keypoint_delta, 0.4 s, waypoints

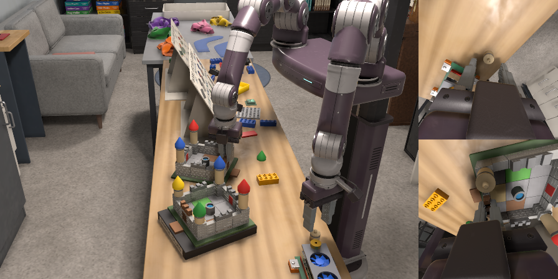R 52 702 1165, 4 99 13, -95 0 31, 12. L 272 706 848, 0 100 0, 88 0 48, 49. Base. Camera 770, 0 48 88, 100 0 0

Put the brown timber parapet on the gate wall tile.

R500499500511500498490500505 L500502500500499499500499500 B500500500
